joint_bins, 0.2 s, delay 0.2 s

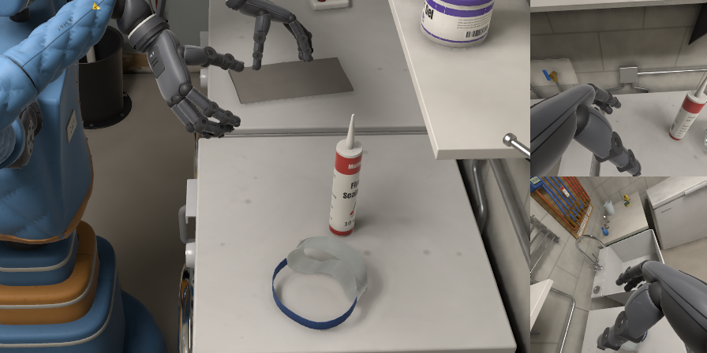R joints 3 127 47 117 89 -96 171, 474 -373 458, 88 7 -48, -13 -92 -36, 84, tips 17 -4 124, 28 97 125, 6 97 125, -17 98 121. L joints 111 30 -82 107 64 -75 108, 577 14 259, 14 -53 -84, -97 -26 0, 90, tips 17 6 124, 28 -99 125, 6 -100 125, -17 -100 121. Torso joints 294. Camera 471 -1382 1194, 4 74 -67, 100 -4 1

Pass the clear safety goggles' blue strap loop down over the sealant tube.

130 125 124 127 127 129 120 225 128 128 128 128 128 128 128 128 128 128 128 128 128 128 128 128 128 128 128 240 128 128 128 128 128 128 128 128 128 128 128 128 128
